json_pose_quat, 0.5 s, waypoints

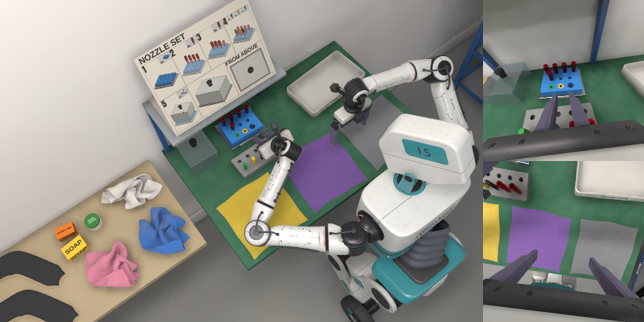R 371 -24 175, 0 0 -100, 0 -100 0, 128. L 600 221 101, 77 0 -64, 0 -100 0, 28. Base. Camera -244 720 1763, 42 -20 -88, -58 -81 -9
{"right": {"position": [0.371, -0.024, 0.175], "rotation": [0.001, -1.000, 0.000, 0.001], "gripper": 0.128}, "left": {"position": [0.600, 0.221, 0.101], "rotation": [0.000, -0.905, -0.001, -0.426], "gripper": 0.028}, "base": [0.000, 0.000, 0.000]}

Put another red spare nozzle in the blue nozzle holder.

{"right": {"rotation": [0.000, -1.000, 0.000, 0.000]}, "left": {"position": [0.550, 0.207, 0.082], "rotation": [0.000, -0.906, 0.002, -0.423]}}
